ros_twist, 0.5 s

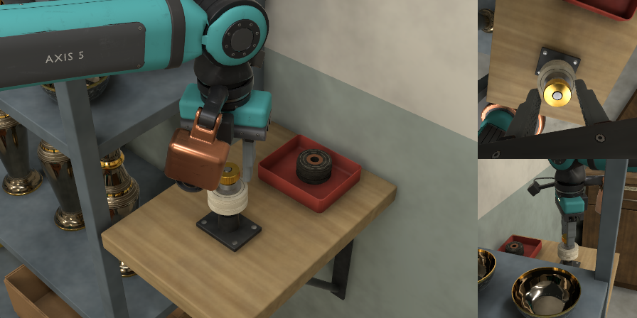R 638 -182 118, 0 0 -100, 54 -84 0, 45. Camera 161 -681 708, 54 54 -64, 70 -71 -1

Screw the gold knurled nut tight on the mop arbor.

twist: {linear: {x: -0.058, y: 0.018, z: 0.102}, angular: {x: -0.24, y: -0.78, z: 0.00}}
gripper: {position: 0.065}
